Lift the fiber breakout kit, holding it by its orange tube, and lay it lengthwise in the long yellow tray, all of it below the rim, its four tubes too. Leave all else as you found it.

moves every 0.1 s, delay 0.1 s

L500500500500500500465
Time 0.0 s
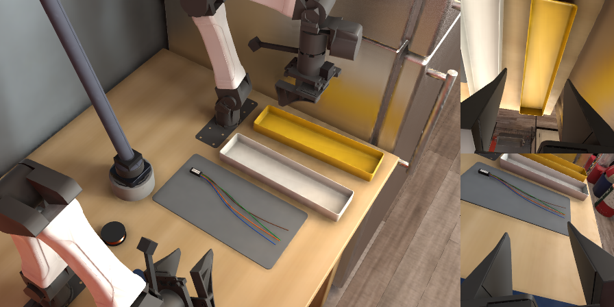C548 R488712381551530581583458463075 L538705480499600499557501582075

L497502492500501501500
L492506480501502503500
L486512461502502504500
L481518443503502504500
L478522429503500501500
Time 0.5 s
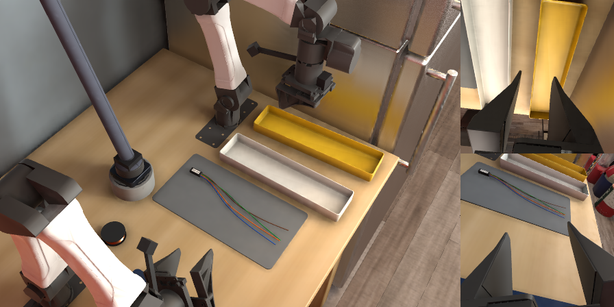C548 R488712381551530581583458463075 L535707474495600501562502578040

L476525419502498497500
L475525414499496492500
L472524413496495489500
L470524413493494487500
L468525413490494486500
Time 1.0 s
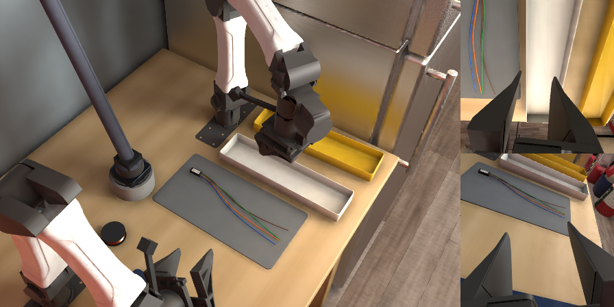C548 R488712381551530581583458463075 L524715445498600505569498573040

L468529415488494486500
L470534418485493487500
L476536428485493488500
L486533441486493491500
L495524456488494493500
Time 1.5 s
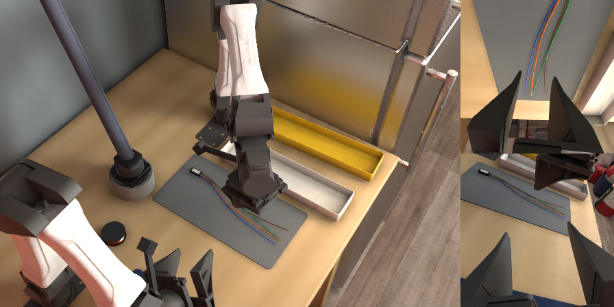C548 R488712381551530581583458463075 L510727419510599495568497573040

hold
hold
hold
L503502495498499499469
L508504498499499499500
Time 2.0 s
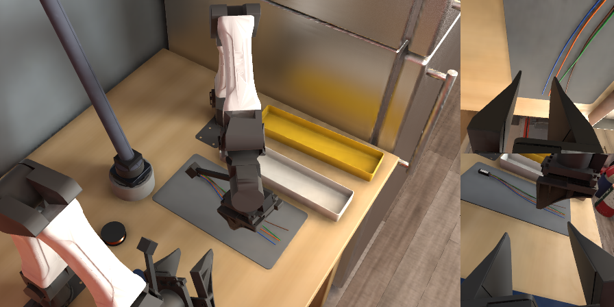C548 R488712381551530581583458463075 L510731411515598487565500576038

L514508499
L521511500
L526514500500500499500
L525516499
L522517499
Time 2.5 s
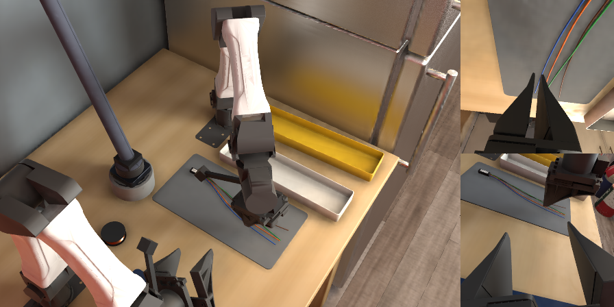C548 R488712381551530581583458463075 L516734411516598488563499578008

L516517498
L510516498
L505514496
L502512496
L501510496
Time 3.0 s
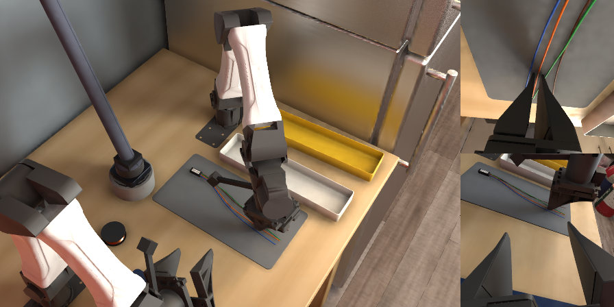C548 R488712381551530581583458463075 L521739412516598488563499577008

hold
hold
L501508496498501500492
hold
hold
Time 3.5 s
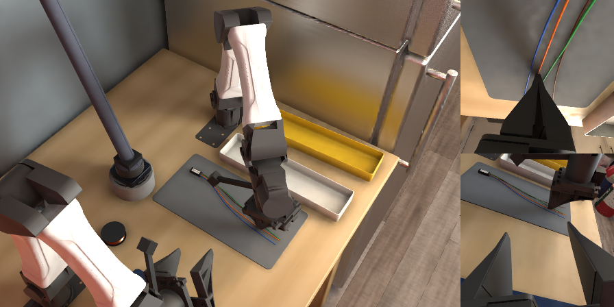C548 R488712381551530581583458463075 L521739412516598487564499577000

hold
L500504496
L500495497
L500482498497501497500
L499465500493501493500
L497445507488501489500
L493428517485501487500
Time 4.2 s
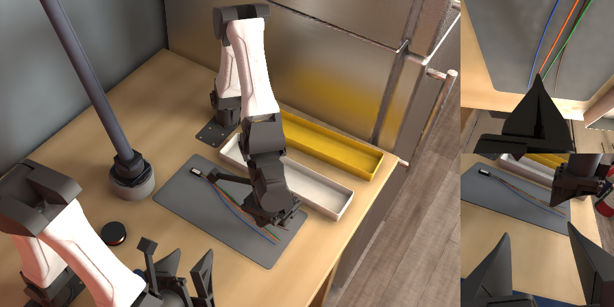C548 R488712381551530581583458463075 L520734411519597482565502576000

L490419526485501488500
L488415532486501490500
L488413534488502493500
L491412531488503494500
L494409526488504495500
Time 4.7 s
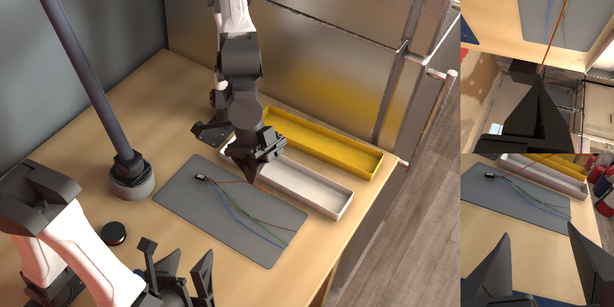C548 R488712381551530581583458463075 L515701416529585456569513571000

L497404520486506495500
L499400516485509494500
L500398514483511492500
L501399515483512489500
L502401516484511484500
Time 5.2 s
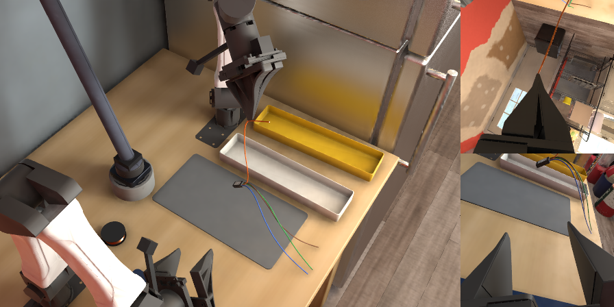C548 R488712381551530581583458463075 L515659419529567432575527560000

L509415518486507481500
L519438521491502479500
L530466523496496481500
L536487522502492484500
L539497520504490488500
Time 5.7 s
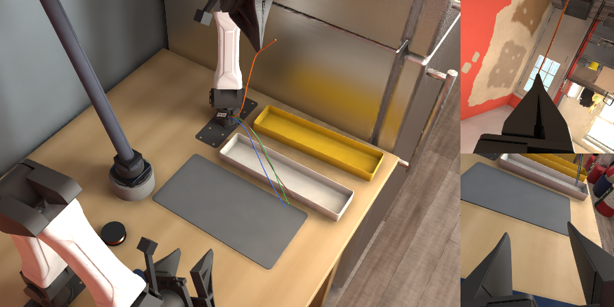C548 R488712381551530581583458463075 L519630424536544418583524550000

L539499517504489491500
L539500517504489493500
L538500516504490494500
L538500515504491495500
L537500514503492496500
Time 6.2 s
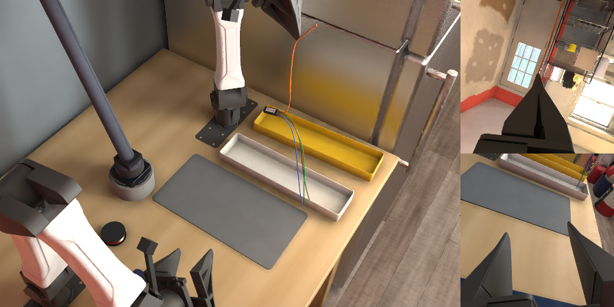C548 R488712381551530581583458463075 L534629430554543428575514564000

L537500513503493496500
L537500512503494497500
L537500510503495497500
L537500509503495497500
L536499509502495497500
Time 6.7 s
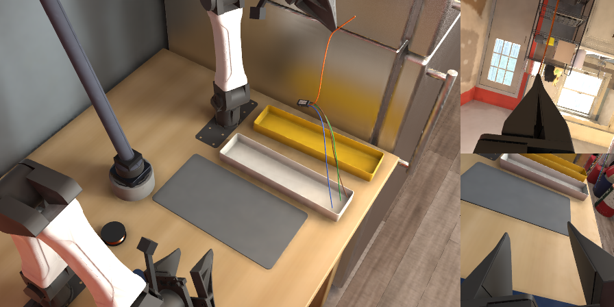C548 R488712381551530581583458463075 L550630437565545439565508575000

L537498510502495498500
L535497509502496498500
L531497508502497498500
L522498506502499499500
L515499504501500499500
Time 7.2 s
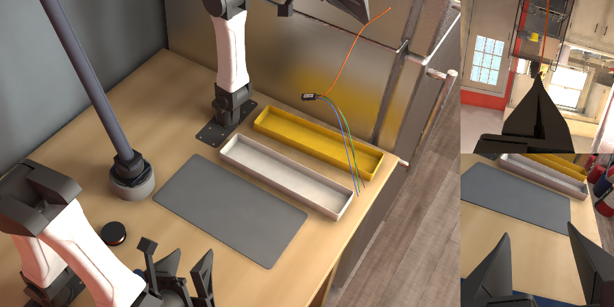C548 R488712381551530581583458463075 L563630442571546447558505582000

L508499502
L503500500501501500500
hold
hold
hold
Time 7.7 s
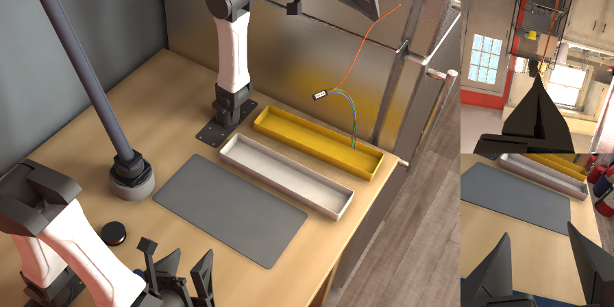C548 R488712381551530581583458463075 L567629442572545448557504582000

hold
hold
hold
hold
hold
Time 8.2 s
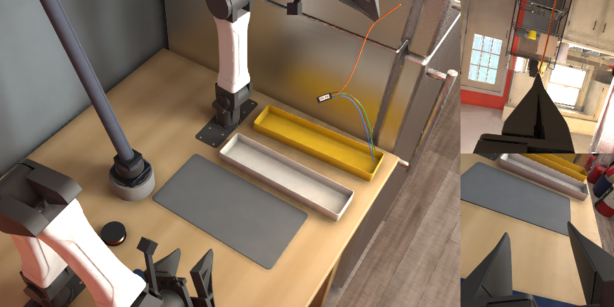C548 R488712381551530581583458463075 L567629442572545448557504582000

hold
hold
hold
hold
hold
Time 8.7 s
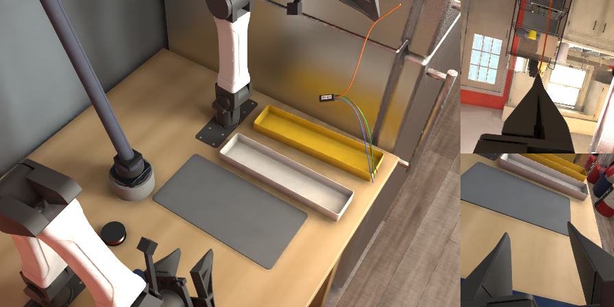C548 R488712381551530581583458463075 L567629442572545448557504582000

hold
hold
hold
hold
hold
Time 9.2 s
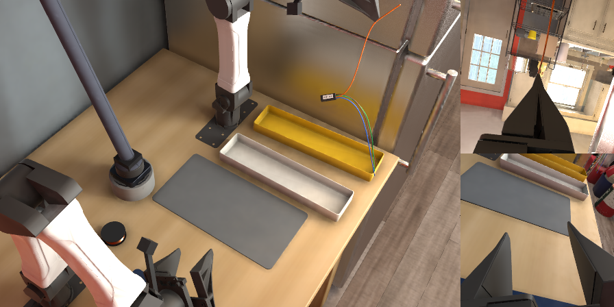C548 R488712381551530581583458463075 L567629442572545448557504582000

hold
hold
hold
hold
hold
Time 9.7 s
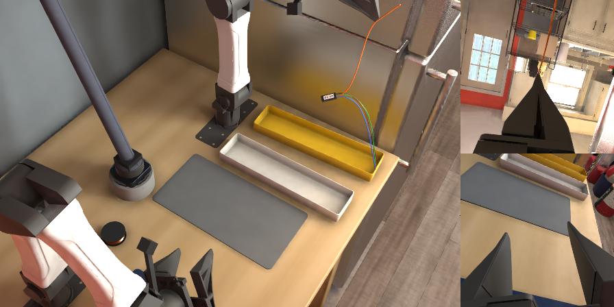C548 R488712381551530581583458463075 L567629442572545448557504582000

hold
hold
hold
hold
hold
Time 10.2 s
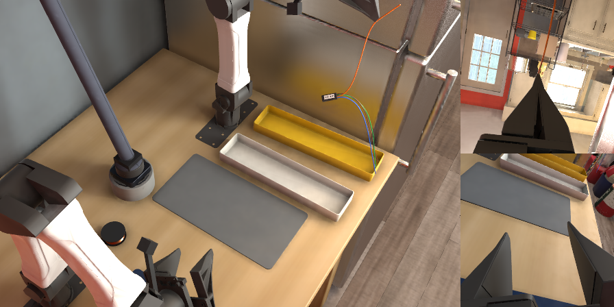C548 R488712381551530581583458463075 L567629442572545448557504582000

hold
hold
hold
L500502506
L502502511
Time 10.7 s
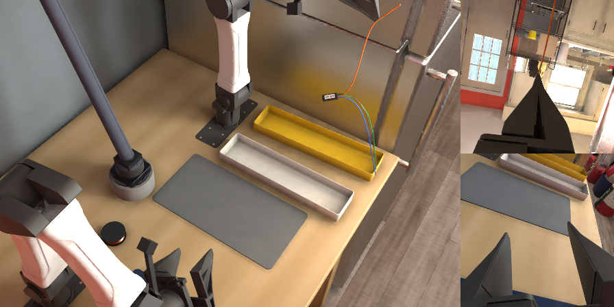C548 R488712381551530581583458463075 L567629442572545448557504582000

L503502516
L502501517
L500501513
hold
hold
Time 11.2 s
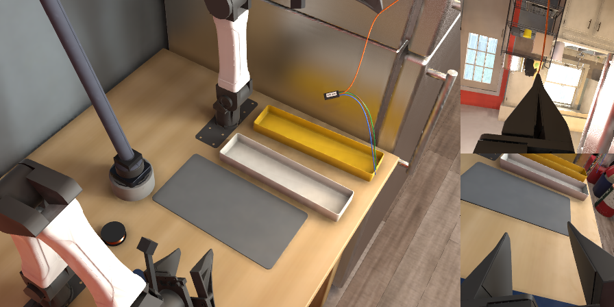C548 R488712381551530581583458463075 L569629448573545449555504583000

hold
hold
hold
hold
hold
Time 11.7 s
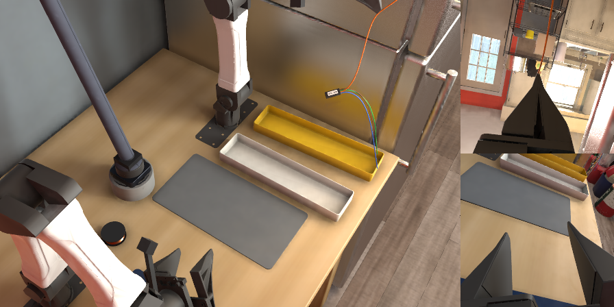C548 R488712381551530581583458463075 L568629448572545448557504582000

hold
hold
hold
hold
hold
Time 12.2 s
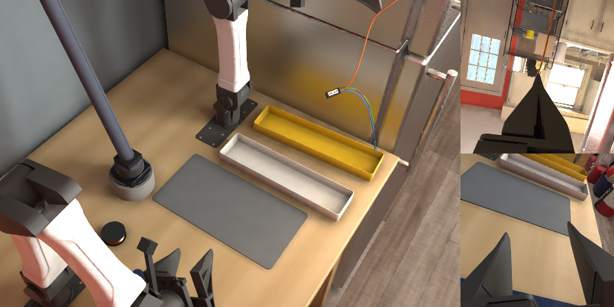C548 R488712381551530581583458463075 L568629448572545448557504582000

hold
hold
hold
hold
hold
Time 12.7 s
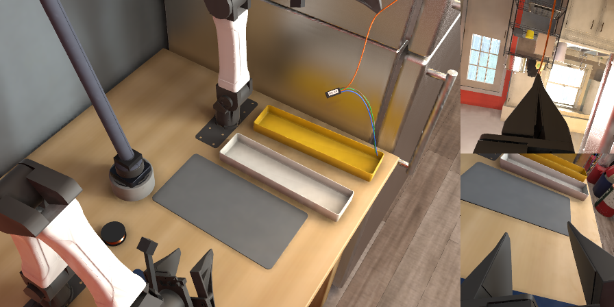C548 R488712381551530581583458463075 L568629448572545448557504582000

hold
hold
hold
hold
hold
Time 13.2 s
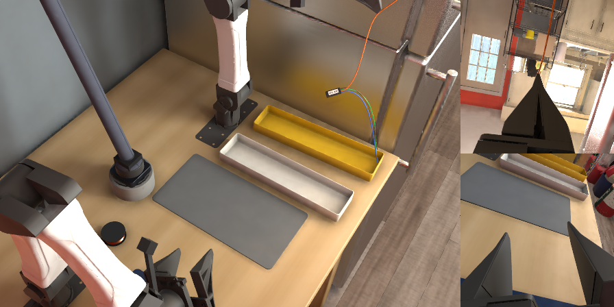C548 R488712381551530581583458463075 L568629448572545448557504582000

hold
hold
L498515504504499502500
L498528508507496505500
L495540511510496509500
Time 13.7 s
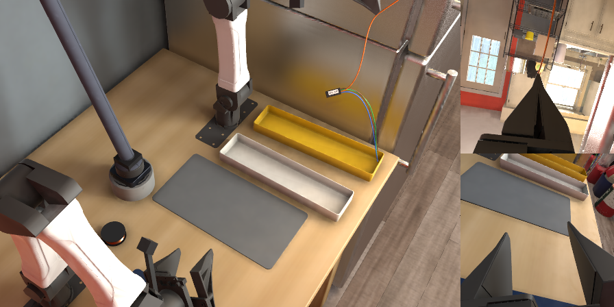C548 R488712381551530581583458463075 L568631448571547449557504582000

L491543513511496511500
L479540518509497510500
L465537525507498508500
L456534533505498506500
L456533538504497505500
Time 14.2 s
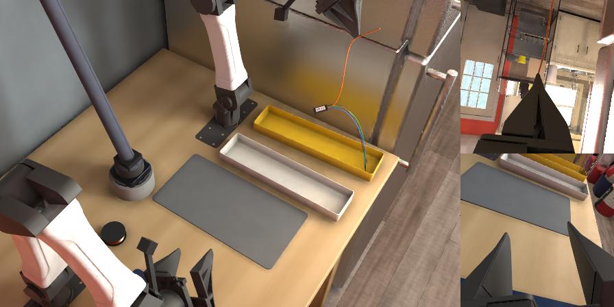C548 R488712381551530581583458463075 L561647454566562457555501584000

L461537541
L465541543504497504500
L467545543504499504500
L469546539505501504500
L470549533506503506500
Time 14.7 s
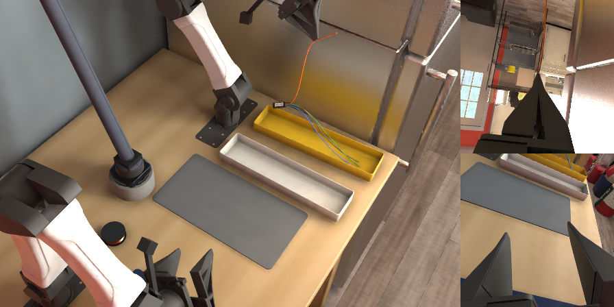C548 R488712381551530581583458463075 L546662471566567465547500588000

L474554526508505510500
L478557522509505513500
L482557520510506514500
L487552514509506514500
L495546507509506514500
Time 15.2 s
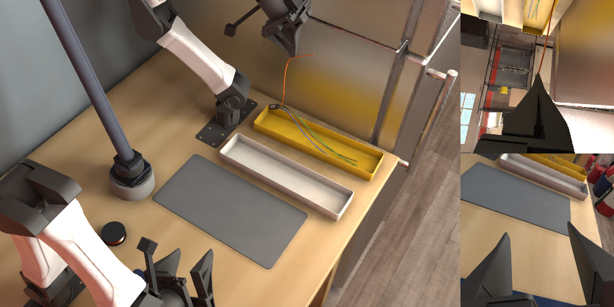C548 R488712381551530581583458463075 L538682482556578473546498589000

L512539494507505511500
L531534483505503508500
L551530473502500502500
L565528466499498497500
L571530462496497493500
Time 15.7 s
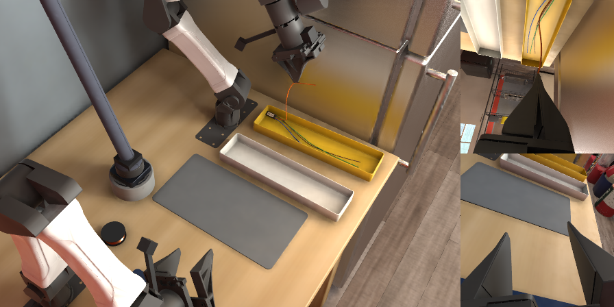C548 R488712381551530581583458463075 L543698479539589476554499584000

L571536461
L567543463
L562549465497498494500
L555551471499498496500
L547549477500498498500
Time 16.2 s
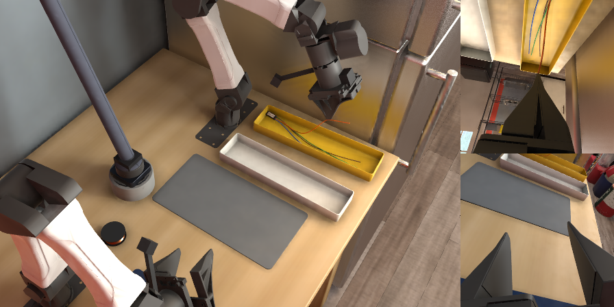C548 R488712381551530581583458463075 L563716467537590476554501584000

L537546482501498499500
L528543486502498501500
L521537489502498501500
L517530492501498501500
L513519494
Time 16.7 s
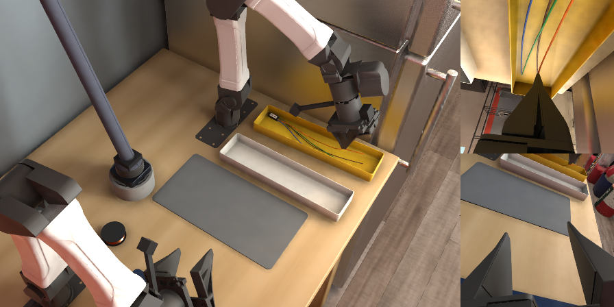C548 R488712381551530581583458463075 L572733462532592479553501585000

L509510496500499499500
hold
hold
hold
hold
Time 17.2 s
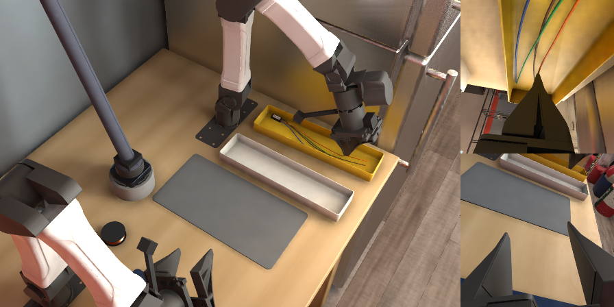C548 R488712381551530581583458463075 L574737461532593479553501585000

hold
hold
hold
hold
hold
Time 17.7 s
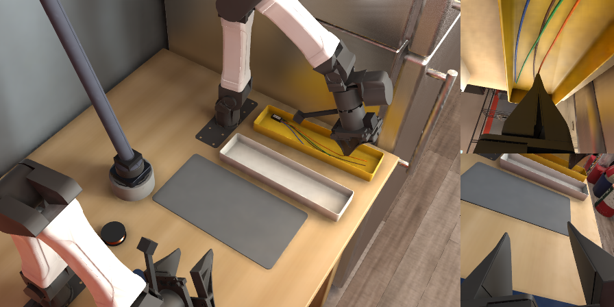C548 R488712381551530581583458463075 L574737461532592479553501585000

L503499500500499499525
hold
hold
hold
hold
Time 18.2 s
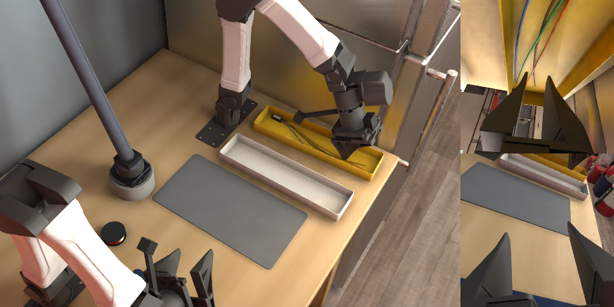C548 R488712381551530581583458463075 L574737461532592479553501585025

L503495499
L503489499
L501478500500499499500
L497469502
L492458504500499500500
L487451507500499500500
